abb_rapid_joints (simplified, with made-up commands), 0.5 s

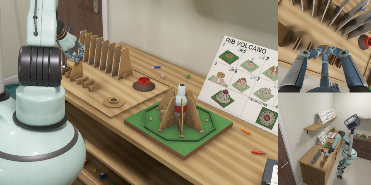R joints -57 35 109 -73 34 -151, 374 406 919, 54 2 -84, 2 -100 0, 4, tips 0 -10 147, 8 6 146, -8 6 146. Torso joints 287. Base. Camera -453 -856 1567, 61 63 -49, 73 -69 3
MoveAbsJ [-57.3,34.7,109.3,-73.3,33.7,-151.2], v10, fine, tool0;
g_MoveTo 3.9;
Set_thumb [0.0,-9.9,146.8];
Set_index [8.1,5.9,145.8];
Set_middle [-8.0,5.8,145.7];
Set_torso [286.9];
Set_base [0.0,0.0,0.0];

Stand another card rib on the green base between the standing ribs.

MoveAbsJ [-56.6,26.5,110.0,-61.8,35.3,-161.4], v150, fine, tool0;
g_MoveTo 46.4;
Set_thumb [0.0,24.9,118.4];
Set_index [-30.1,-17.4,103.9];
Set_middle [30.0,-17.5,103.8];
Set_base [0.1,-0.1,0.0];
